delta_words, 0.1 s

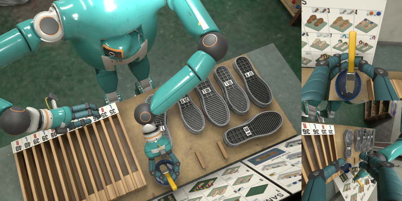R -208 813 273, 65 71 28, 65 -71 28, 36, tips 0 -27 146, 12 26 147, -12 26 147. L 40 938 101, 32 55 -77, -92 0 -38, 10, tips 0 13 145, 12 -14 146, -12 -14 146. Base. Camera 1118, -2 93 38, 100 2 0

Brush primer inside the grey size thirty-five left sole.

R left 4 up 2 away 4 tipaway 0 close 1t500500500i500500500m500500500 L left 4 up 3 away 3 tipaway 0 close 10t500477488i500518492m500518493 B463481499
